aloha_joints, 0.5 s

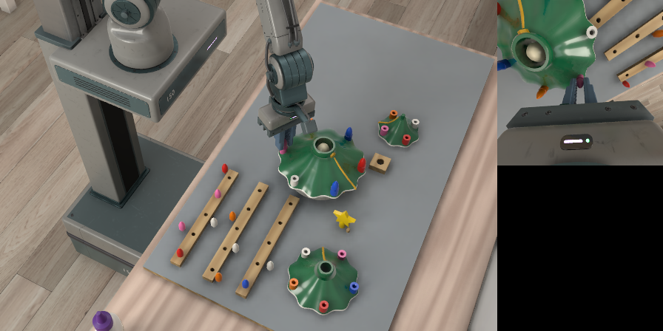R joints -16 31 -35 120 29 37 -6, 478 -92 97, 0 0 -100, -52 -85 0, 13. Torso joints 574. Base. Camera 786 -859 1155, -27 52 -81, 89 46 0
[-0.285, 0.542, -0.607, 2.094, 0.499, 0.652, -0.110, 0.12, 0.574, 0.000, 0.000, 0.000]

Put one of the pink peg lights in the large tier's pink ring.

[-0.278, 0.547, -0.598, 2.096, 0.504, 0.643, -0.121, 0.25, 0.574, 0.000, 0.000, 0.000]
